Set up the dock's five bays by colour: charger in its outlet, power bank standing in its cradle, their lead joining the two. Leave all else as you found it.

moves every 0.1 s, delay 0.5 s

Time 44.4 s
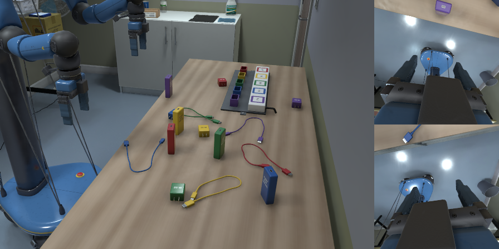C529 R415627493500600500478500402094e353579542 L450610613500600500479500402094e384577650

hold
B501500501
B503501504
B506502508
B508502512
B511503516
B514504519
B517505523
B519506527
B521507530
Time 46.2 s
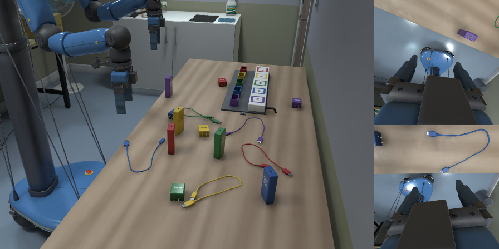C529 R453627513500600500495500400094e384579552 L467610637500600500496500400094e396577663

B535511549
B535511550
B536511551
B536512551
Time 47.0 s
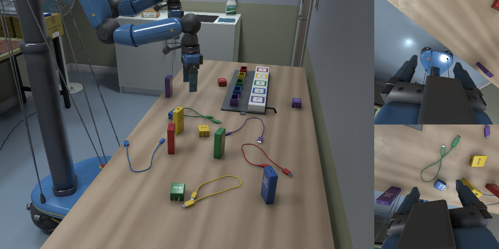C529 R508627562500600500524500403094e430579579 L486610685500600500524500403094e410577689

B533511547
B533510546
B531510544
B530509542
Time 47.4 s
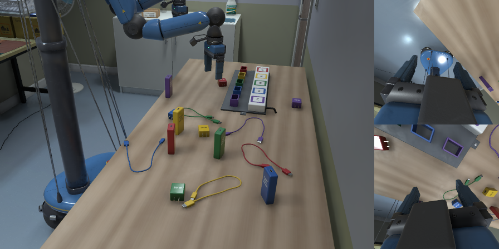C529 R532628595500600500539500408094e452579599 L491610713500600500539500408094e415577705

B528509540
B527508538
B524507534
B522506531
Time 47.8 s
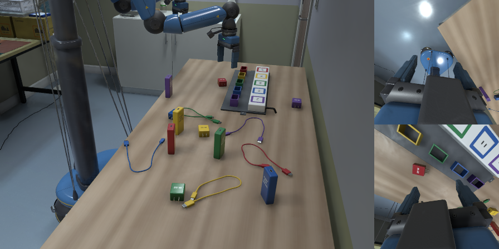C529 R550627633500600500554500416094e473579627 L491610742500600500554500416094e417577723

B520506528
B518506525
B515505521
B512503517
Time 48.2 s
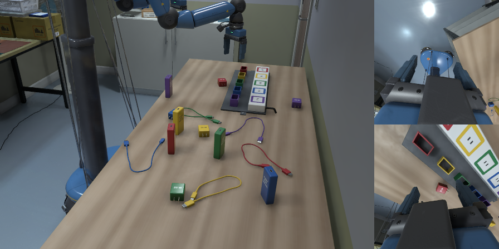C529 R560628662500600500564500423094e484579646 L487610764500600500564500423094e417577736

L499499499 B509502513
B507502510
B504501506
hold
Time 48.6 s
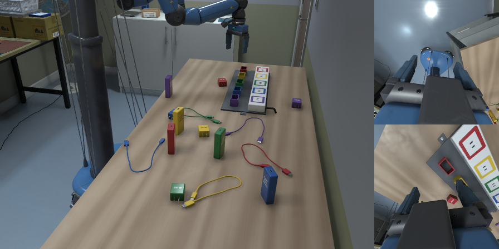C529 R564628681500600500569500428094e488579657 L484610777500600500569500428094e416577742

hold
hold
hold
hold
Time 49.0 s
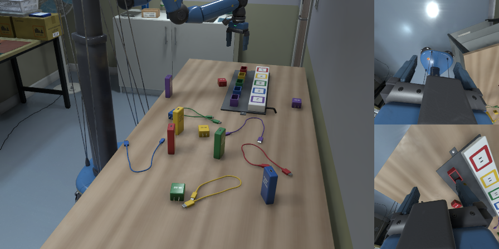C529 R566628692500600500572500431094e491579665 L482610784500600500572500431094e415577747

R500500500500500500468
R497500495499500501500
R494501488
R489502478497499502500
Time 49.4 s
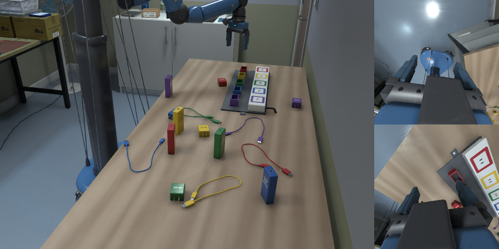C529 R566627693500600500573500431094e491579665 L481610784500600500573500431094e415577747

R483503469496498503500
R479504462495498504500
R476505457494499504500
R475505455493499504500
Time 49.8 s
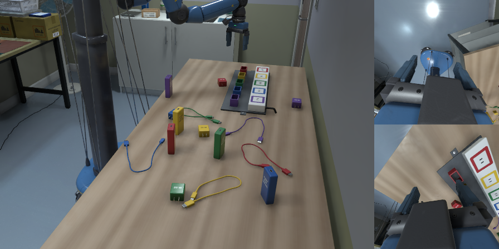C529 R565628691499600499573500431094e490580664 L481610785500600500573500431094e415577747

R476505455493498505500
R476505455494498505500
R476505455494498505500
R476504455493498505500
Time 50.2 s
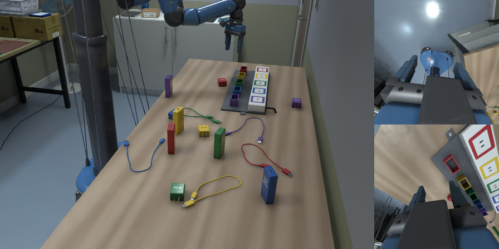C529 R559629679495600494574500433062e485582661 L481610784500600500573500431094e415577747

R475504455493499505500
R475504454493499504500
R476504455493498504500
R476504455493498505500
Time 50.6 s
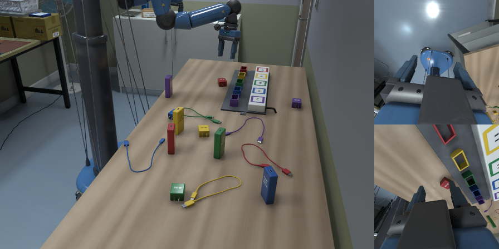C529 R548631659489598485576498435062e476584656 L481610785500600500573500431094e415577747

R475504455493498505500
R475504455493498505500
R476504455493498505500
R476503455493498504500
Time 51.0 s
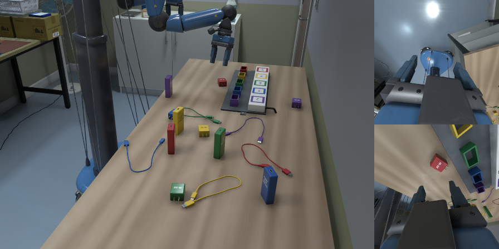C529 R536634636482595474577497437062e466586653 L481610784500600500573500431094e415577747

R475503455493499504500
R476503455493499505500
R476504455493498505500
R475504455493498505500
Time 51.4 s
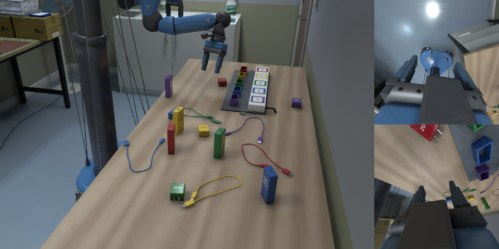C529 R525635616476590465580498439062e460586654 L481610785500600500573500431094e415577747

R475504455493498505500
R476504455493497505500
R476505455493497505500
R476507455492497505500
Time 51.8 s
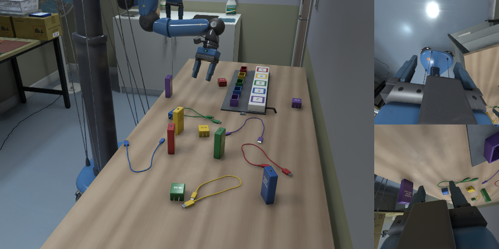C529 R514637596471585456581498441062e458586655 L481610785500600500573500431094e415577747

R477508456492497506500
R480509461492497506500
R484510468493497505500
R489508478495497503500
